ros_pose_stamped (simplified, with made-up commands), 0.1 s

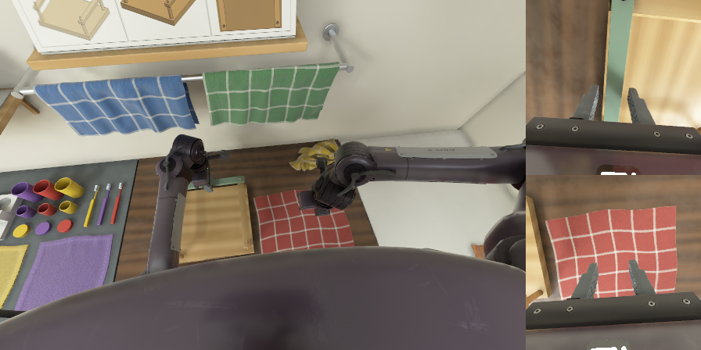R 352 -193 933, 26 1 -97, 0 -100 -1, 44. L 498 131 877, 0 -5 -100, -100 -1 0, 42. Base. Head -8 60. Camera 121 -11 1556, 49 -7 -87, -14 -99 0
right_pose: {position: {x: 0.3520, y: -0.1927, z: 0.9327}, orientation: {x: -0.991, y: 0.002, z: -0.132, w: 0.003}}
right_gripper: {position: 0.0441}
left_pose: {position: {x: 0.4978, y: 0.1307, z: 0.8771}, orientation: {x: 0.709, y: -0.705, z: 0.018, w: 0.020}}
left_gripper: {position: 0.0421}
base: {forward: 0.0000, left: 0.0000, turn_left: 0.000}
head: {pan: -0.138, tilt: 1.049}

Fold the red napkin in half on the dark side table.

right_pose: {position: {x: 0.3520, y: -0.1926, z: 0.9326}, orientation: {x: -0.991, y: 0.002, z: -0.132, w: 0.003}}
left_pose: {position: {x: 0.4971, y: 0.1312, z: 0.8865}, orientation: {x: 0.709, y: -0.705, z: 0.018, w: 0.021}}
